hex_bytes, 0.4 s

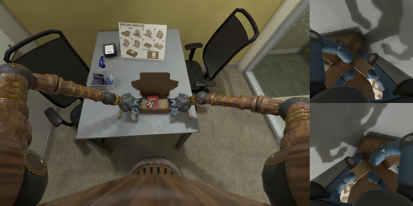R 131 964 493, -55 80 22, -74 -60 30, 14, tips 0 0 179, 34 0 132, 0 34 132, -34 0 132. L -130 964 495, 56 80 23, -74 60 -30, 16, tips 0 1 179, 35 0 132, 0 -34 132, -34 0 132. Base. Head 0 62. Camera 1007, 0 88 47, 100 0 0

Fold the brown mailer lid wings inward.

94579C7BF800800800ECE80080080080080080080080080080080080094286E7B9800800800ED68007F17F8800800800800800800800800800800800800800800
